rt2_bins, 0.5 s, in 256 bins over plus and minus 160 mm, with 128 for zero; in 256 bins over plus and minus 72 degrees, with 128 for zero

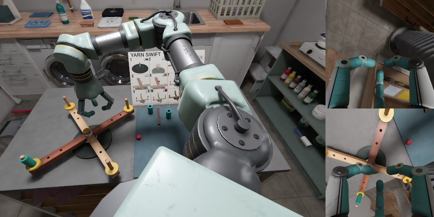R 485 -304 187, 0 0 -100, -88 47 0, 34, tips 0 -25 132, 21 13 132, -22 12 133. L 381 319 295, 0 0 -100, 3 -100 0, 22, tips 0 19 133, 17 -10 133, -16 -9 133. Base. Head -61 47. Camera 65 -69 635, 33 -59 -73, -87 -49 0

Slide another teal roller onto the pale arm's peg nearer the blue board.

0 89 41 111 128 128 128 194 128 128 128 128 128 128 128 128 128 128 128 128 128 128 128 215 128 128 128 128 128 128 128 128 128 128 128 128 128 128
